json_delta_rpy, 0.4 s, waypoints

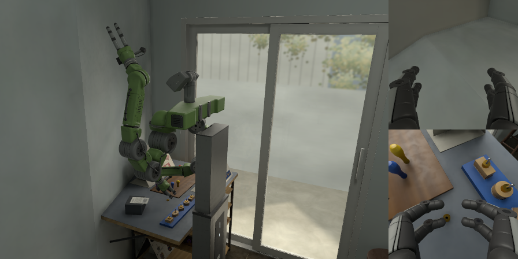R 278 -214 50, -27 -49 -83, -89 46 2, 29, tips 18 -23 131, 18 22 130, -18 22 131, -18 -22 130. L 262 287 1102, 66 -31 68, 26 -76 -60, 126, tips 18 74 147, 18 -74 147, -18 -74 147, -18 74 147. Base. Camera -709 1454 1099, 42 -86 -28, -90 -44 2

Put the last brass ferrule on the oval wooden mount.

{"right": {"position": {"x": 15.1, "y": -14.9, "z": -4.8}, "rotation": {"roll": -0.3, "pitch": -0.8, "yaw": 5.2}, "thumb": {"thumb_x": 0.0, "thumb_y": 0.1, "thumb_z": 0.0}, "index": {"index_x": 0.0, "index_y": -0.1, "index_z": 0.1}, "middle": {"middle_x": 0.0, "middle_y": 0.7, "middle_z": 0.0}, "ring": {"ring_x": 0.0, "ring_y": -0.4, "ring_z": 0.3}}, "left": {"position": {"x": -0.2, "y": 0.3, "z": -0.1}, "rotation": {"roll": -0.2, "pitch": -0.1, "yaw": -0.1}, "index": {"index_x": 0.0, "index_y": -0.1, "index_z": -0.1}, "middle": {"middle_x": 0.0, "middle_y": -0.1, "middle_z": -0.1}, "ring": {"ring_x": 0.0, "ring_y": 0.1, "ring_z": -0.1}}, "base": {"forward": 0.3, "left": 0.2, "turn_left": 0.0}}
